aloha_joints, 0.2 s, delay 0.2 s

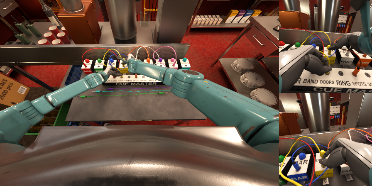R joints 60 -7 -85 44 7 -36 128, 617 118 106, 30 65 -70, 91 -41 1, 0, tips 18 37 124, 16 54 125, 7 45 63. L joints 34 42 -61 96 9 -32 108, 526 138 87, 26 -67 -70, -94 -35 -1, 0, tips 18 -36 124, 17 -54 125, 6 -45 63. Torso joints 453. Base. Head 0 62. Camera 91 -1 611, 47 0 -88, 0 -100 0
[0.601, 0.735, -1.066, 1.678, 0.166, -0.566, 1.877, 0.00, 0.018, -0.036, 0.124, 0.017, -0.054, 0.125, 0.006, -0.045, 0.063, 1.054, -0.124, -1.477, 0.776, 0.123, -0.634, 2.233, 0.00, 0.018, 0.037, 0.124, 0.016, 0.054, 0.125, 0.007, 0.045, 0.063, 0.453, 0.000, 0.000, 0.000, -0.001, 1.084]

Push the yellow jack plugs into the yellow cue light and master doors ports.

[0.591, 0.721, -1.071, 1.648, 0.160, -0.556, 1.875, 0.00, 0.016, -0.047, 0.121, 0.018, -0.044, 0.121, 0.006, -0.045, 0.063, 1.043, -0.149, -1.481, 0.719, 0.124, -0.607, 2.229, 0.00, 0.017, 0.048, 0.120, 0.018, 0.044, 0.121, 0.007, 0.045, 0.063, 0.452, 0.000, 0.000, 0.000, -0.001, 1.081]
